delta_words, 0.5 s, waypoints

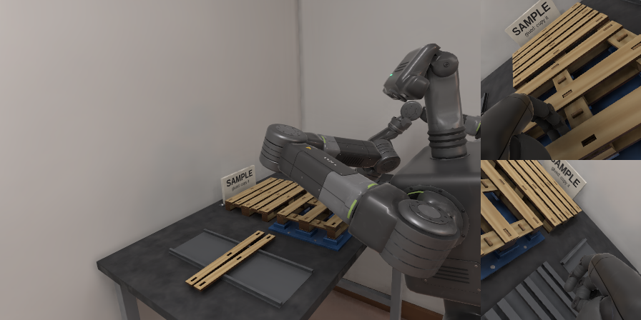R 490 376 1151, 0 100 0, -91 0 41, 27, tips 16 18 107, 16 76 108, 6 44 74, -10 40 66, -22 39 59. L 293 441 905, 1 100 5, 77 2 -64, 32, tips 15 -23 125, 23 -70 125, 7 -70 126, -10 -43 56, -22 -42 51. Base. Camera 502, -2 27 96, 100 8 0

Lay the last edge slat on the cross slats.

R right 0 open 1t500500500i500500500m500500500r500500500l500499500 L down 5 near 1 close 15t501490498i500504499m500505499r500500500l501501501 B500500500
